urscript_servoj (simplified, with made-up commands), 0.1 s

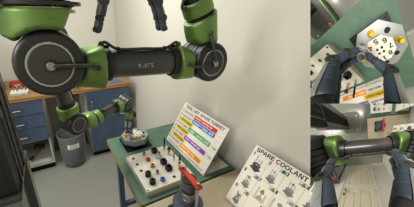R joints 0 79 130 0 111 0, 258 -222 1616, 0 0 -100, 100 0 0, 126, tips 0 -75 146, 12 74 147, -12 74 147. L joints 28 2 92 -16 -58 -153, 471 459 938, -1 -2 -100, 63 77 -2, 13, tips 0 15 145, 12 -15 146, -12 -14 146. Torso joints 812. Base. Camera 85 -691 1639, 41 82 -39, 90 -44 0
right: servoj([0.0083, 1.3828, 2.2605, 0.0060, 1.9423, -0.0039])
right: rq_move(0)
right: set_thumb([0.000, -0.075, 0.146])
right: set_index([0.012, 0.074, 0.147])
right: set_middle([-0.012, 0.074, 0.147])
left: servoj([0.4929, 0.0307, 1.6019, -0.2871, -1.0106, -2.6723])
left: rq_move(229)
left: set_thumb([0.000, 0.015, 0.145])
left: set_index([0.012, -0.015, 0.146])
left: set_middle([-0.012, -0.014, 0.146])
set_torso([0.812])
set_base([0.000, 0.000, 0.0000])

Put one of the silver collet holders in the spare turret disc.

left: servoj([0.4851, 0.0309, 1.5835, -0.3092, -0.9959, -2.6490])
left: rq_move(255)
left: set_thumb([0.000, 0.008, 0.143])
left: set_index([0.012, -0.009, 0.144])
left: set_middle([-0.012, -0.008, 0.144])
set_base([0.000, 0.000, -0.0001])
